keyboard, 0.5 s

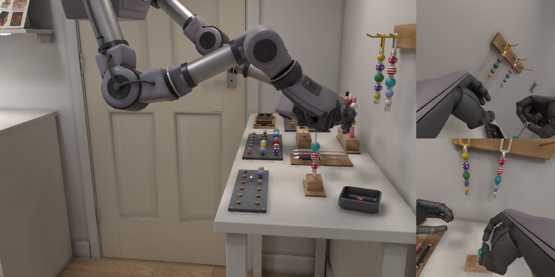R 230 197 818, 12 90 42, 91 7 -41, 0, tips 15 36 109, 22 55 109, 5 44 68, -12 41 61, -27 39 55. L 296 196 917, -17 19 -97, -93 29 22, 21, tips 15 -29 125, 22 -65 126, 5 -65 125, -12 -65 122, -32 -65 109. Base. Camera 338, -1 25 97, 100 2 0

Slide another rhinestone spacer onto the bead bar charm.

R> f28 L> x1
